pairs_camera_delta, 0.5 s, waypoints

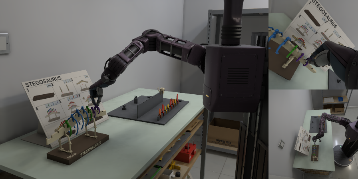R -167 60 1132, -4 97 24, -88 -15 46, 0, tips 14 32 105, 14 47 106, 5 37 54, -9 35 48, -18 35 44. Base. Camera 474, 0 -98 -22

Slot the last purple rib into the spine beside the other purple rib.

position x=+0 y=+11 z=+3 grip=+1 thumb thumb_x=-1 thumb_y=+9 thumb_z=-3 index index_x=+1 index_y=-10 index_z=-3 middle middle_x=+0 middle_y=+0 middle_z=+0 ring ring_x=+0 ring_y=+0 ring_z=+0 little little_x=+1 little_y=+0 little_z=+0 | base forward=+0 left=+0 turn_left=+0.0
